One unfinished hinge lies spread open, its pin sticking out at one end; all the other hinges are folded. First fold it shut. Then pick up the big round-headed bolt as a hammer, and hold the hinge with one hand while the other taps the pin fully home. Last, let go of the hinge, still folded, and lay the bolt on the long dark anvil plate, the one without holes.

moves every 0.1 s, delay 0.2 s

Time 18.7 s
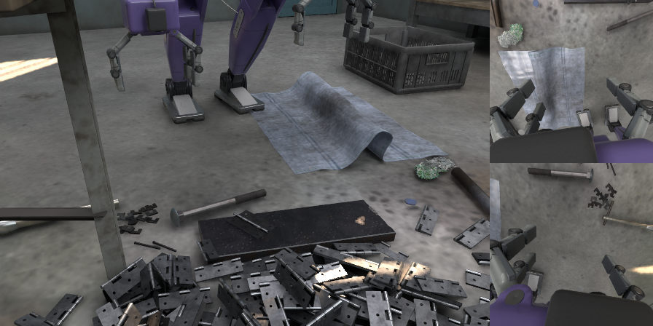C528 R456556440500600500408500460128e382472474 L542540462500600500408500460128e588483533

hold
R500502500e501506505 L500502500e492508504
R500508500e504516513 L500508500e481521510
R500512500e506521517 L500513500e474528512
R500511500e506520516 L500511500e472526512
R500506500e506513514 L500505500e475518510
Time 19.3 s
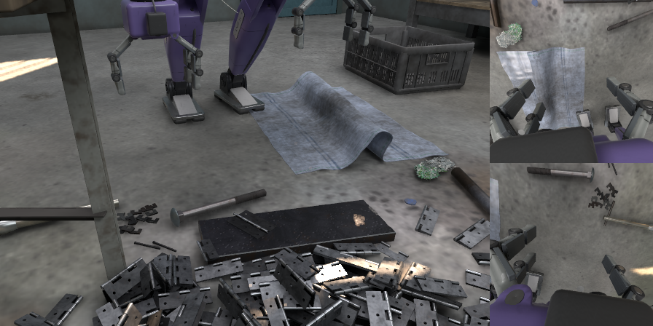C528 R456559440500600500408500460128e384478479 L542543462499600500408500460128e582490537

Re504506508 L500501500e485508505
hold
hold
hold
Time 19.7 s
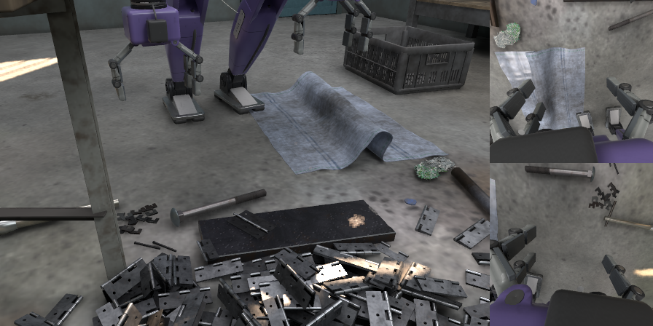C528 R456561440500600500408500460128e386482483 L542544462500600500408500460128e575495539

L497504496499505498485
L495508490497511497471
L491513484495517495500
L488518479494523493460
L486520474493528492460
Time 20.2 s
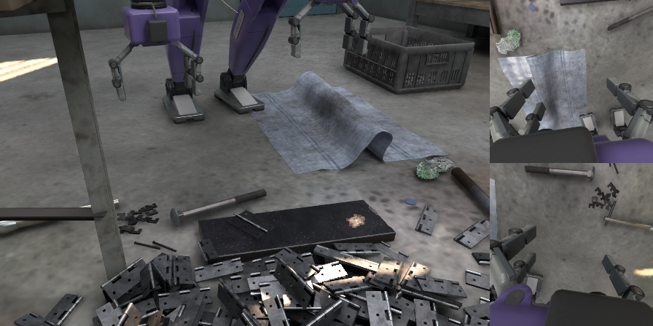C528 R456561440500600500408500460128e386482483 L541547459503600497404502471128e575495536

L485522472492530492460
L485522472492531492463
L485522471492531492467
L484523471492531492500
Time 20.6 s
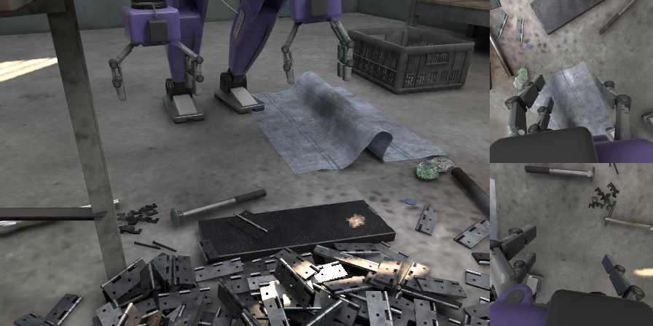C528 R456561440500600500408500460128e386482483 L534556448511598483402514513088e576493526

L483523472492531492461e501495478
L484522472491531492500e500495478
L484522471491531492488e498495479
L483522471492531492500e496495478
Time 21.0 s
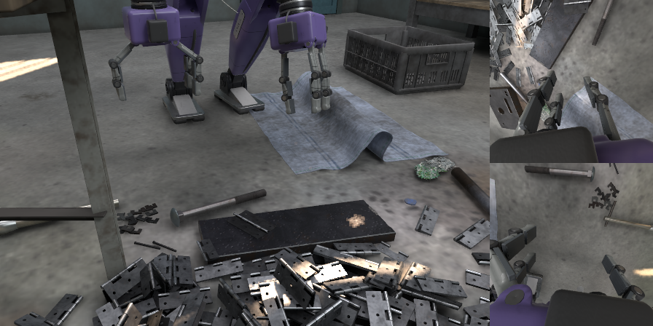C528 R456561440500600500408500460128e386482483 L527567435512593466422530554040e575491516

L483522471492531492500e494495476
L482522470492530492500
L481522468493529492500
L480523465493528493500
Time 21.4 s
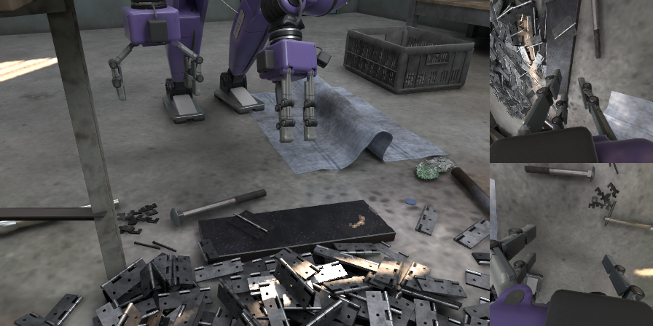C528 R456561440500600500408500460128e386482483 L518578420502586449465549580030e572489505

L479523464493526494500
L479521466494524494500
L481519469495522494500
L486514476496516495500
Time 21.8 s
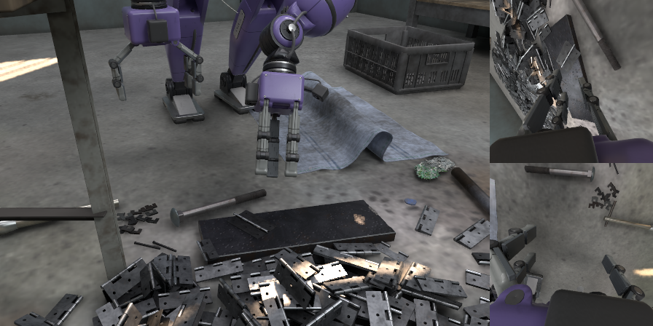C528 R456561440500600500408500460128e386482483 L509588404489581442504559581030e559487491

L491508484497511497500
L495504492
L498501497500501500500
hold
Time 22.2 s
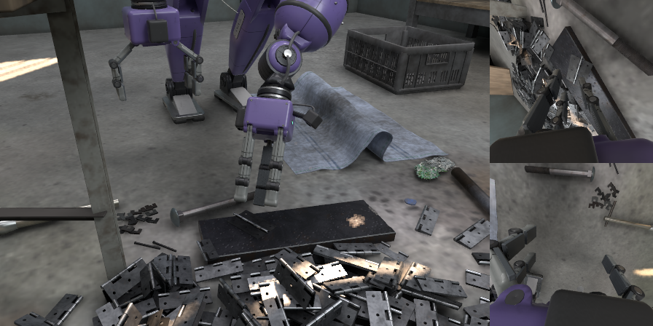C528 R456561440500600500408500460128e386482483 L505593397483579441522562575030e549486484

hold
L500501501
L499503501500500500500
L498504501500501500500
L498504500
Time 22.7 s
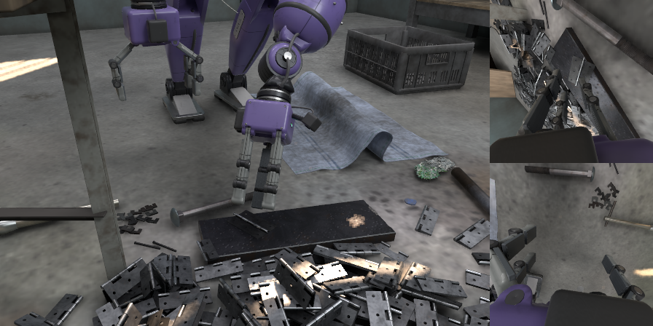C528 R456561440500600500408500460128e386482483 L504593397482579441522562576030e548486484

L497504500
L497505501500501500500
L499504501
L499503500
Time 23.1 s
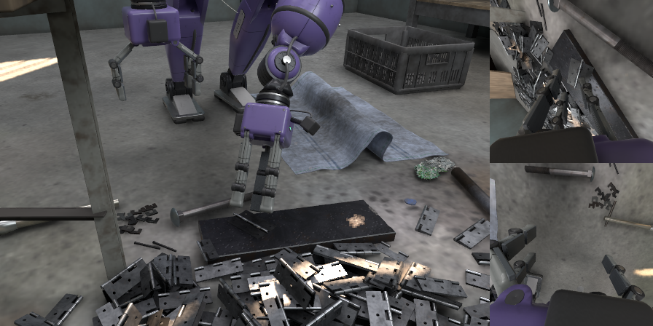C528 R456561440500600500408500460128e386482483 L503595397482579441523562575030e544486484

L500502500
L500502500
L501503500
hold
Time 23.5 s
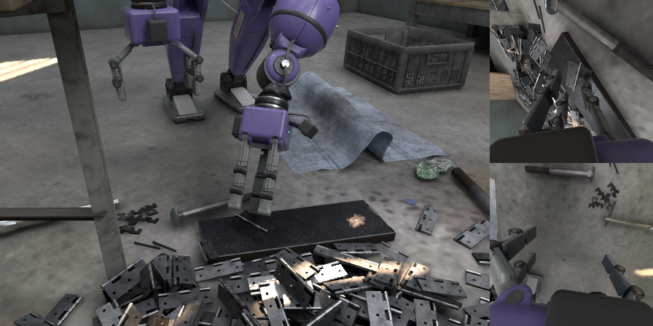C528 R456561440500600500408500460128e386482483 L503596397481579441523562575030e543486484

L500502500
L500502500
L499502500
L499502500
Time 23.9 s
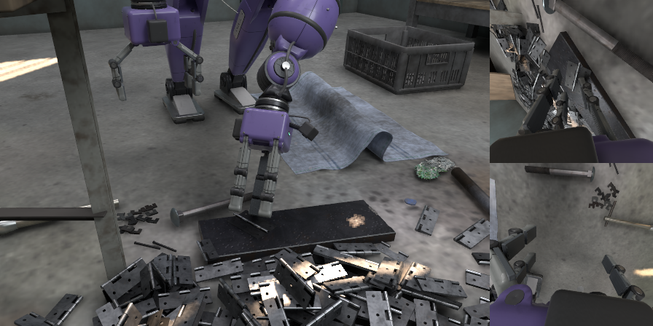C528 R456561440500600500408500460128e386482483 L503598397481579441523562575030e541487484

L500503500
L501503500
L500502500
L500503500
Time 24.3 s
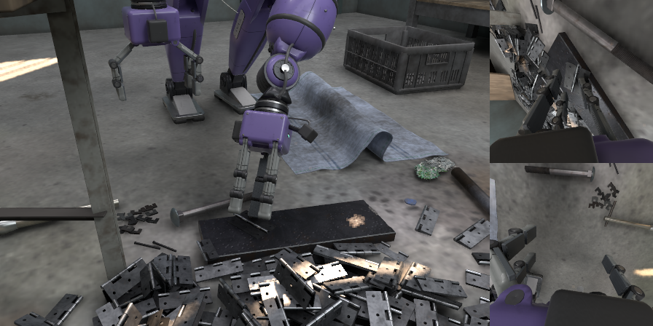C528 R456561440500600500408500460128e386482483 L503598397481579441523562575030e539487484

hold
hold
hold
L500502500
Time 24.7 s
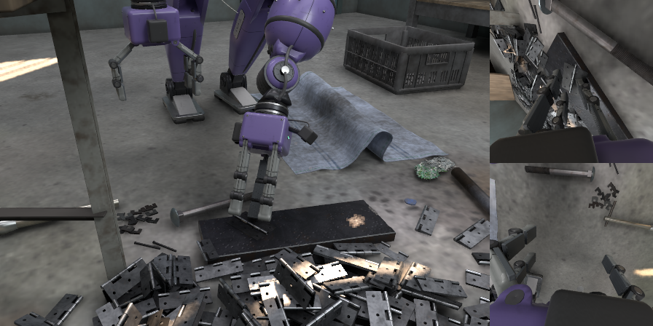C528 R456561440500600500408500460128e386482483 L503599397481579441523562575029e537487484

L502504500
L507503502501498500500
L514501504502495499500
L520500505503493499500
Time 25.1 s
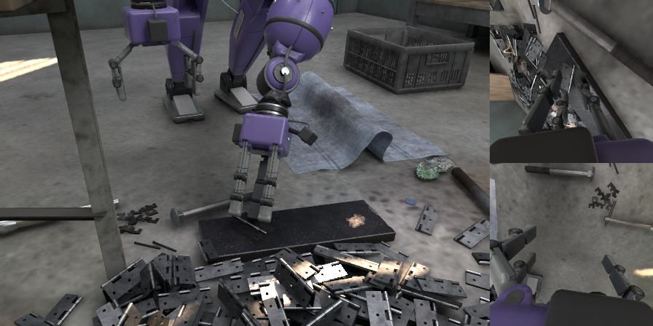C528 R456561440500600500408500460128e386482483 L503600397482579441523562575028e536487484

L523500505503492500500
L527501506503491500500
L529501507504491499500
L530500508504490499500
